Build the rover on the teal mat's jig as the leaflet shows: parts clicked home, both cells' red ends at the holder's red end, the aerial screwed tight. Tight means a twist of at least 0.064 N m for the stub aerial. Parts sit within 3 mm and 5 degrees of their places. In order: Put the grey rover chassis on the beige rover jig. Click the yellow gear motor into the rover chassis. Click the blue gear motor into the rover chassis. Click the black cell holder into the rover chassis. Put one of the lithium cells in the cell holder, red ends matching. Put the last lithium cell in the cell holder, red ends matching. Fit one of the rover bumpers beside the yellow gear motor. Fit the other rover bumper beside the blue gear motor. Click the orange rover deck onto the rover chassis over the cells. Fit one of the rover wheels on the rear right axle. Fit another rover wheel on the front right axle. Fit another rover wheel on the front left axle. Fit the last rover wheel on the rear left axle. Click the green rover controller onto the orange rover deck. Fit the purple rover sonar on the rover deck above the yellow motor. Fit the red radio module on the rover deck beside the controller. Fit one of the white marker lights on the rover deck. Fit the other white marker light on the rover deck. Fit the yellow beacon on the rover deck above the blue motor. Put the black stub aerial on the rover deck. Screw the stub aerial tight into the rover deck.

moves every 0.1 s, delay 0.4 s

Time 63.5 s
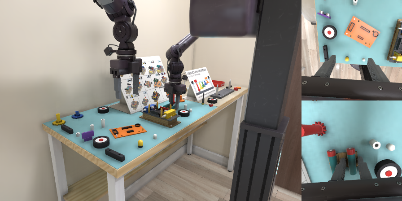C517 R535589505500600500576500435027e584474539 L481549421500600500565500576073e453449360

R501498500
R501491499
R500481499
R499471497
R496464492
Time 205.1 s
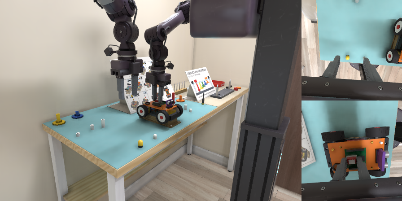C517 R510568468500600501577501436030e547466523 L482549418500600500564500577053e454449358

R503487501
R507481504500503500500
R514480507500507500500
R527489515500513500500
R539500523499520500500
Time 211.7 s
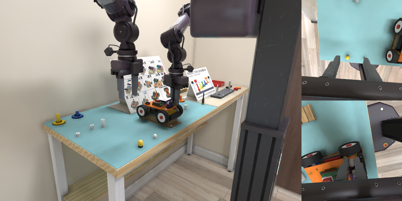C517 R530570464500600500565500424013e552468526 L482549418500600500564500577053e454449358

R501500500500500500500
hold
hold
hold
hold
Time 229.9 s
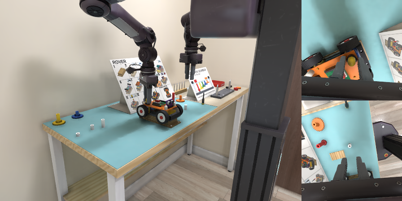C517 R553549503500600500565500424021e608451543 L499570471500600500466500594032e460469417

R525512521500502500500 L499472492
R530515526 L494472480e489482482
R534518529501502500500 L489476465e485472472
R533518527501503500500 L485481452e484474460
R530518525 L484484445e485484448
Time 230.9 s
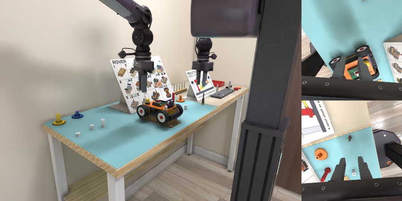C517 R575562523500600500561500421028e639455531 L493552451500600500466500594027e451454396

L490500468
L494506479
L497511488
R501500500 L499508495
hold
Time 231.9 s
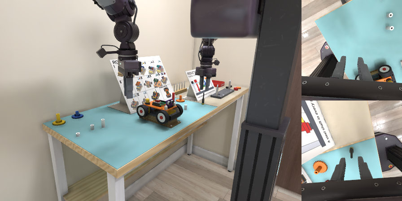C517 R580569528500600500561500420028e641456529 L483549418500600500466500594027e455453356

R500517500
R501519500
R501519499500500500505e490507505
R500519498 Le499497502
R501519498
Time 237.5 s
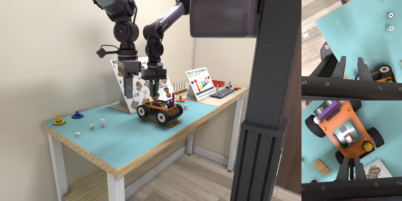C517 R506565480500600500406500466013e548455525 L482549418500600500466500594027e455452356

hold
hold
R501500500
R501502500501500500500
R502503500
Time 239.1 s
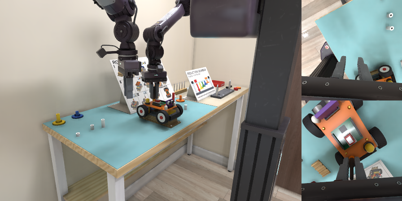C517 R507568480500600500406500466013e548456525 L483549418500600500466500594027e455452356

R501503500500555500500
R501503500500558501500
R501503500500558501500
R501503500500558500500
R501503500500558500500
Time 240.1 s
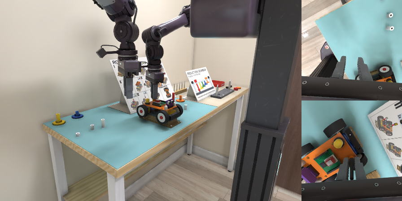C517 R507568480500600500473500596013e554470528 L483549418500600500466500594027e455452356

R501503501501558501500
R501503501500558500500e499501499
R501503501500558500500e499501499
R501503501500558500500e499500499
R501503501500558501500e501504499
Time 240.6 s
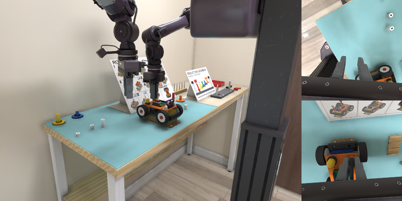C517 R507568480500600500572500569013e556472528 L483549418500600500466500594027e455452356

R501503501500558501500e499500499
R501503501500558500500
R501503501500558500500e499501499
R502503501500558501500e500501500
R501503501500558500500e499501499
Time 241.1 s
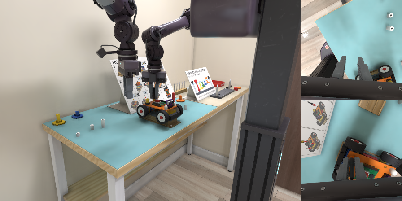C517 R507568480500600500595500468013e556473528 L482549418500600500466500594027e454452356

R501503501500558500500e501504499
R502503501500558501500
R502503501500557501500
R502503500500551500500e504512498
R502503500500542500515
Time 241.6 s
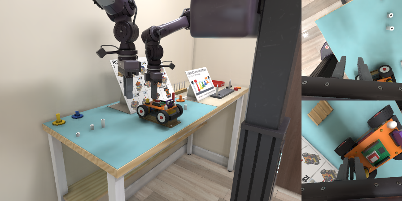C517 R506568480500600500516500401013e556473528 L482549418500600500466500594027e454452356

R502503500500525500509
R502503500500509500500
hold
R501499500500497501500
R501499500500483501500
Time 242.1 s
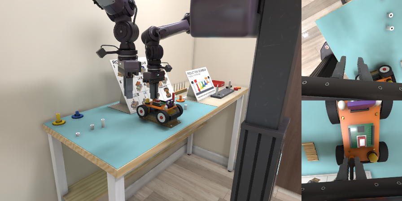C517 R506568480500600500432500427013e558478527 L482549418500600500466500594027e454452356

R501499501500468500500
R501499500500455500500e492487500
R501499500500448500500e486474500
R502499500500446500500
R502499500500445500500e491481499
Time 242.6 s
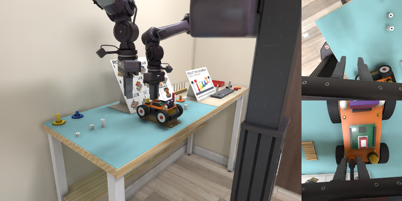C517 R507569480500600500443500418022e559479527 L482549418500600500466500594027e455452356

R502500500500445500500
R501499500500445500500
R501499500500444500500
R501499500500444500500
R501500500500445500500
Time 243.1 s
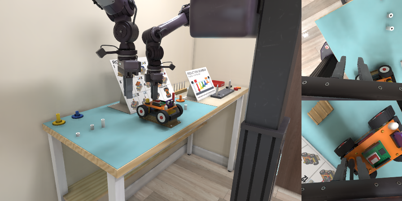C517 R507569480500600500538500407022e554468528 L482549418500600500466500594027e455452356

R502500500500445500500
R502499500500445500500
R501499500500445500500e490481493
R501499500500445500500
R501499500500445500500e494488495
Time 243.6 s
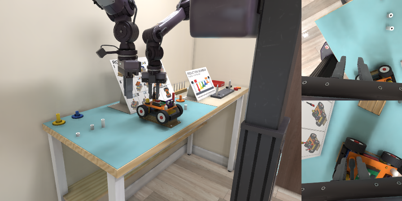C517 R507569480500600500599500487022e550461526 L482549418500600500466500594027e455452356

R501499500500445500500e499497500
R502500501500445500500e499500500
R502500501500445500500e499500500
R502500500500445500500e500501501
R501500499500445500500e501503501 Le500500500
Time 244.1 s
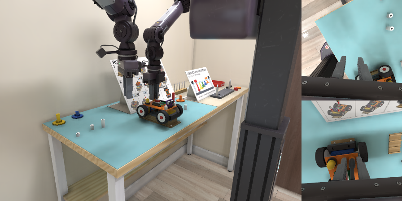C517 R506569480500600501560499580022e545453523 L482549418500600500466500594027e455453356

R501499500500445500500e500500501
R501499500500445500500e500499501
R501499500500446500500e499500500
R501499500500451500500e500502501
R502500501500460500478
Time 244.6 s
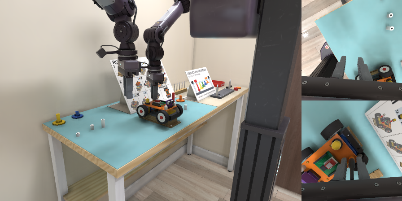C517 R507569480500600501461499592022e546453523 L482549418500600500466500594027e455452356

R502500500500477500500
R501499500500492500500
hold
hold
hold
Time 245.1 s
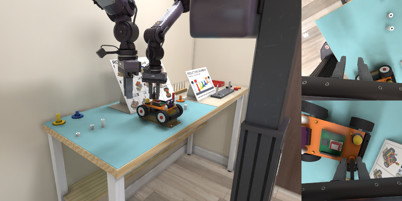C517 R507569480499600501404499527019e545452523 L482549418500600500466500594027e455452356

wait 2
R501500500500517500500
R501500500500535500500
R501500500500546500500
R501500500500552500500
R501500500500554500500
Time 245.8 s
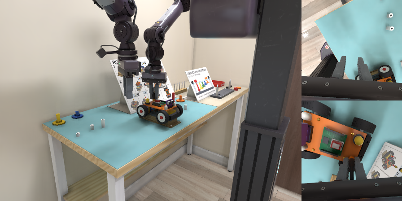C517 R507569480500600500404500529013e545452522 L482549418500600500466500594027e454452356

R501500500500555501500
R501500500500556501500
R501500500500555500500
R501500500500555501500
R501500500500555501500e507513502
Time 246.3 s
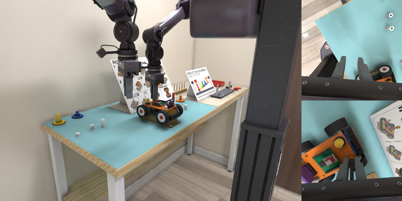C517 R507569480500600500466500594013e549460526 L482549418500600500466500594027e454452356

R501500500500555500500
R501500500500556500500
R501500500500556501500e506512500
R501500500500555500500e501503500
R502500500500555500500e499501499
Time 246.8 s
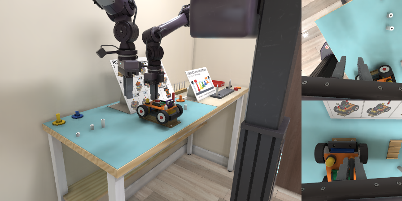C517 R507569480500600500565500576013e554469528 L482549418500600500466500594027e455452356

R502500500501555500500e499499500
R502500500500555500500e500502499
R502500501500555500500e499498500
R502500501500555500500
R502500500501555500500e499499500
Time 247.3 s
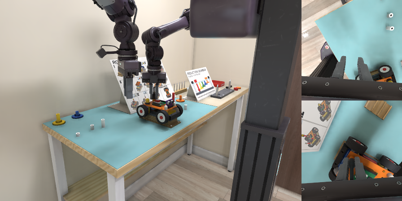C517 R507569480500600500598500481013e556473528 L482549418500600500466500594027e454452356

R502500500500555500500e498499499
R502500500500555500500e498498499
R502500500500555500500
R502500500500554500500e503509499
R502500500500549500500
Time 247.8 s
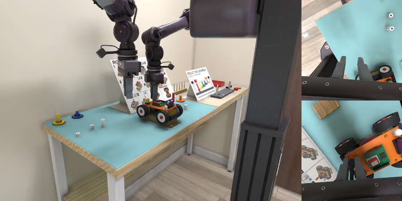C517 R506569480500600500533500405013e556473528 L482549418500600500466500594027e454452356

R502500500500540500514
R502500500500523500509
R502500500500508500500
hold
hold
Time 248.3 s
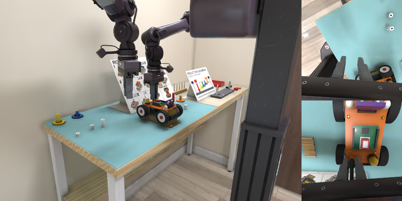C517 R506569480500600500439500420013e557476528 L482549418500600500466500594027e454452356

R501499500
R501499500500497500500
R501499500500483500500
R501499500500467500500
R501499500500455500500e493487500
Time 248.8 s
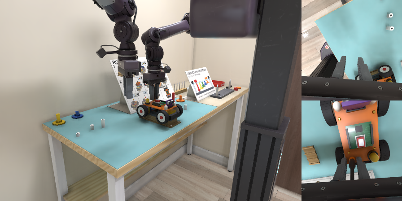C517 R507570481500600500429500429022e558478527 L482549418500600500466500594027e455452356

R501499500500448500500
R501499500500445500500
R502500500500445500500e493485500
R501499500500445500500
R501499500500445500500
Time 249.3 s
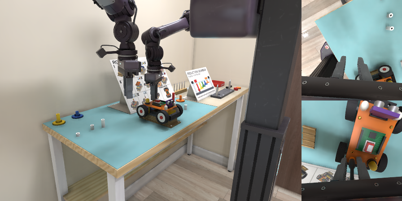C517 R507569481500600500476500403022e557475528 L482549418500600500466500594027e455452356

R501499500500445500500e492483498
R501499500500445500500
R501499500500445500500
R502500500500445500500e492483496
R502500500500444500500
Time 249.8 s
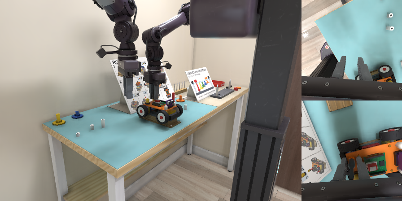C517 R507569480500600501572500431022e553467527 L482549418500600500466500594027e454452356

R502499500500444500500
R501499500500445500500
R501499501500445500500e494489496
R502499500500445500500e496493497
R502499500500445500500e498498499
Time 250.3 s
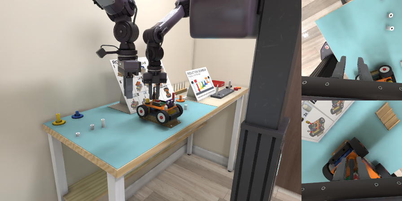C517 R507569480500600501596500529022e548458525 L482549418500600500466500594027e455452356

R501500500500445500500e500502501
R501500500500445500500e499500500
R501499500500445500500e499499500
R501499500500445500500e500501501
R502500500500445500500e500502501
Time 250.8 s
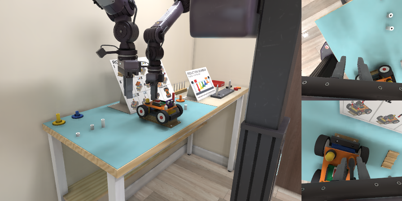C517 R507569480500600501522499598022e546453523 L482549418500600500466500594027e454452356

R502499501500446500500e500501501
R501499501500451500500e498499498
R501500500500460500478e500502501
R501499500500477500500
R502499500500492500500
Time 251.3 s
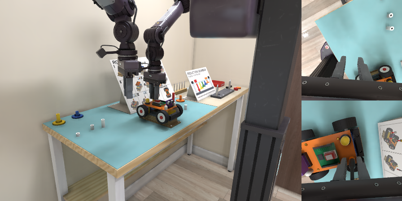C517 R507569480500600500427499568022e546453523 L482549418500600500466500594027e454452356

hold
hold
hold
hold
hold
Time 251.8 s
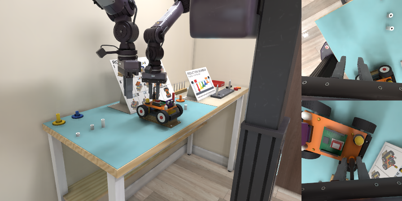C517 R507569481500600500403500525014e546453523 L482549418500600500466500594027e455452356

R501500500500517500500
R501500500500535500500
R501500500500546500500
R502500500500552500500
R502500500500554500500
R501500500500555500500
R501500500500555501500
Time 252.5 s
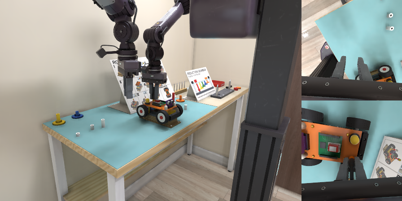C517 R507569480500600501413500550013e547455524 L482549418500600500466500594027e455452356

R501500500500555501500
R501500500500556500500
R501500500500555500500
R501500500500555501500
R501500500500555501500
